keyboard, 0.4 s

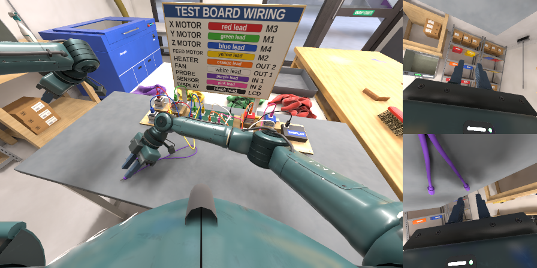R -247 422 229, -65 59 -47, 57 -1 -82, 28. L -482 241 393, -83 56 2, -2 0 -100, 28. Base. Head 0 47. Camera 465, 0 73 68, 100 0 0

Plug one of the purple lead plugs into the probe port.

R> a5 f26 s2 x28
